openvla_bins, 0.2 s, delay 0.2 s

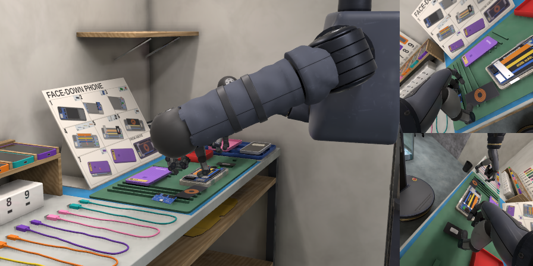R 69 62 1625, -1 98 20, -35 19 -92, 16, tips 17 25 106, 17 68 107, 6 44 74, -10 40 66, -22 39 60. L -32 112 1347, 0 98 20, 91 8 -40, 35, tips 15 -13 110, 16 -80 111, 7 -44 74, -10 -40 66, -22 -39 59. Base. Camera 1291, 0 -98 -20

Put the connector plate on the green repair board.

116 135 96 128 132 129 36 128 128 128 129 127 128 128 128 128 128 128 128 128 128 128 128 128 128 128 128 128 92 128 128 128 128 128 128 128 128 128 128 128 128 128 128 128 128 128 128
